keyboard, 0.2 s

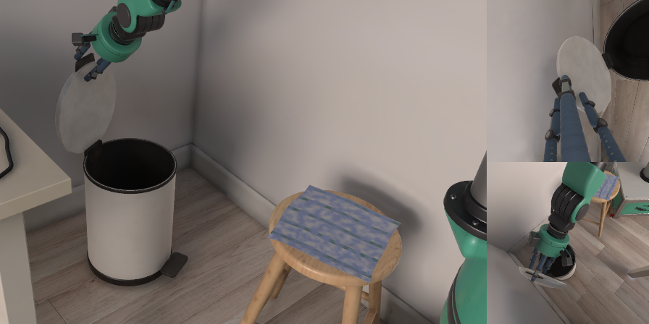R -307 660 1318, -49 70 51, 79 61 -8, 51. Camera 1264, 7 57 82, 99 -12 0

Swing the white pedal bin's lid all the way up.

> d25 f2 s10 e1 j3 x1
